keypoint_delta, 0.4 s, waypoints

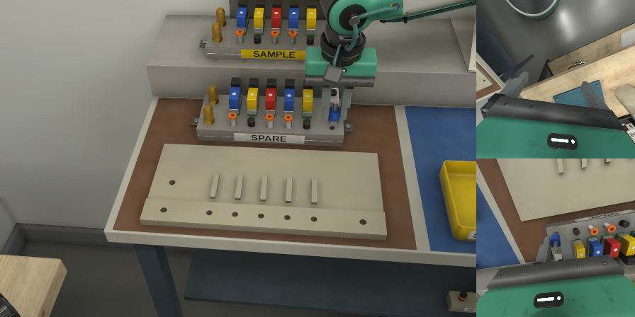R 142 581 671, 0 100 0, -99 0 11, 19. L -243 416 135, 0 100 0, -66 0 -75, 110. Base. Camera 636, -4 72 70, 100 5 0

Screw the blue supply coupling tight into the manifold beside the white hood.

R499501501482500502520501498 L500500499500500501500500501 B500500500
